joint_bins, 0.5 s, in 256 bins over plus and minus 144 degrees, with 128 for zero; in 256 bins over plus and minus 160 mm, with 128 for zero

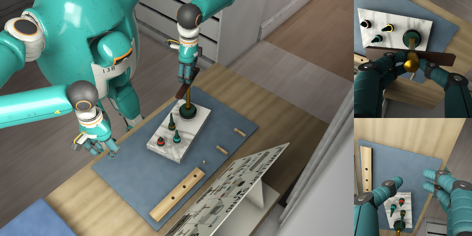R joints 80 81 -58 119 97 -91 -139, 404 -273 223, 0 0 -100, -96 -28 0, 32, tips 0 -25 145, 12 24 147, -12 24 146. L joints 91 54 -60 117 -85 99 -167, 392 113 242, 0 1 -100, -35 94 1, 15, tips 0 16 144, 12 -17 146, -12 -15 145. Torso joints 469. Base. Camera 915 -479 980, -45 45 -77, 73 69 -2

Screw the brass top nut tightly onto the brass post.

128 128 128 128 128 128 128 66 128 128 128 128 128 128 128 128 128 128 128 128 128 128 128 152 49 128 147 136 128 110 134 128 115 132 128 128 128 128
